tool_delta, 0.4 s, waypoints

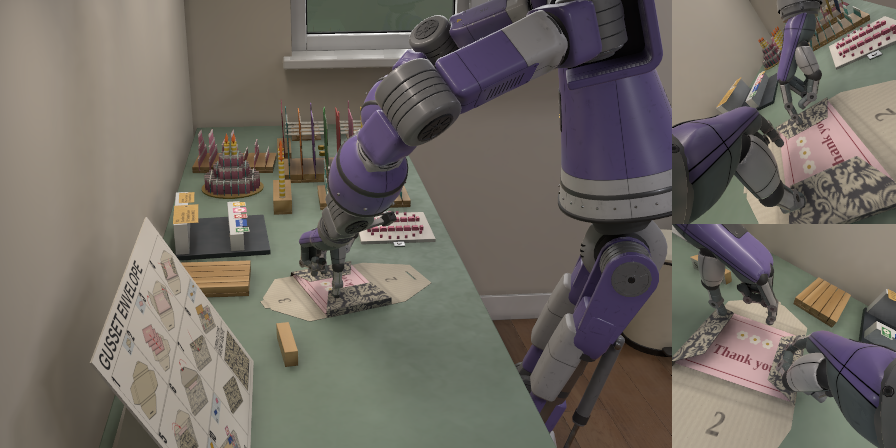R 25 699 1551, 28 94 -18, -93 23 -28, 0, tips 33 78 94, 29 109 121, 5 40 64, -10 38 59. L -26 688 1426, -4 100 7, 49 8 -87, 47, tips 15 -5 124, 15 -89 125, 6 -44 74, -10 -40 66. Base. Camera 730, 0 37 93, 100 1 0

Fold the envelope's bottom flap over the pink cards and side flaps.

R499499501502499500500t500500501i499500501m500500500r500500500 L500491522489500500499t500500500m500500500r500500500 B500500500
